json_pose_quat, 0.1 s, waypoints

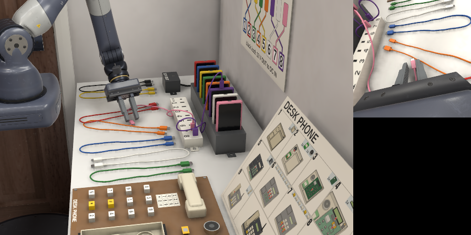R 401 -39 821, 20 -68 -71, -96 -28 -1, 22. Base. Camera 312 -1496 1535, 14 88 -44, 99 -17 -1
{"arm": {"position": [0.401, -0.039, 0.821], "rotation": [0.226, 0.737, -0.557, 0.309], "gripper": 0.022}, "base": [0.000, 0.000, 0.000]}

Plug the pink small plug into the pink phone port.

{"arm": {"position": [0.401, -0.039, 0.814], "rotation": [0.228, 0.734, -0.560, 0.308]}}
